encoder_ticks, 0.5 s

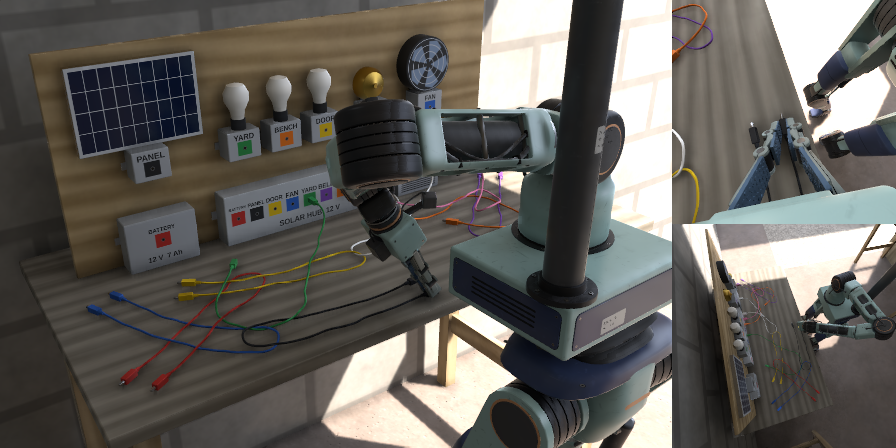R joints -96 76 -65 135 64 50 75, 276 47 27, -4 -51 -86, -100 7 0, 11. Torso joints 405. Base. Camera -566 803 684, 75 -50 -43, -56 -83 -3
954,2916,1307,3589,2778,2614,2902,11,405,0,0,2048

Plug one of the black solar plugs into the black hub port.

936,2891,1273,3602,2745,2615,2883,0,405,0,0,2048
